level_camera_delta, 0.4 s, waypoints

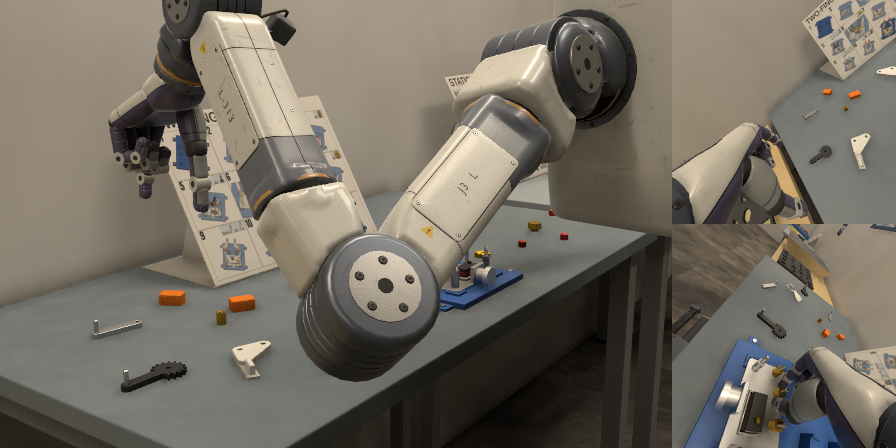R 155 401 1336, 0 100 0, -79 0 -61, 4, tips 15 33 125, 16 59 126, 6 44 70, -10 41 62, -22 39 56. L -178 188 917, 0 100 0, 72 0 -70, 58, tips 15 3 124, 15 -96 125, 6 -44 74, -10 -40 66, -21 -39 60. Base. Camera 1233, 0 24 97, 100 2 0

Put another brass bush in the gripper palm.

R500500500500500500505t500496500i500503500m500500501r501499501l500500501 L500500500500500500473t500481500i500519500m500500500r500500500l500500500 B500499500
